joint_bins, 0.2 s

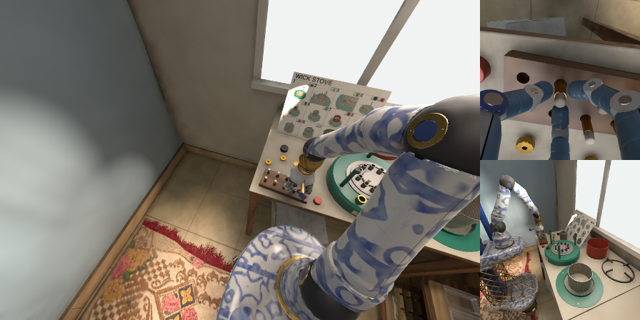R joints 14 23 28 131 -21 31 -35, 383 62 854, 0 -1 -100, 41 91 -1, 18, tips 0 -16 146, 15 9 147, -14 9 147. Torso joints 499. Base. Camera -4 173 1519, 55 18 -81, 32 -95 0

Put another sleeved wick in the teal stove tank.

127 129 127 128 127 126 129 15 128 131 128 126 126 128 130 127 128 128 128 128 128
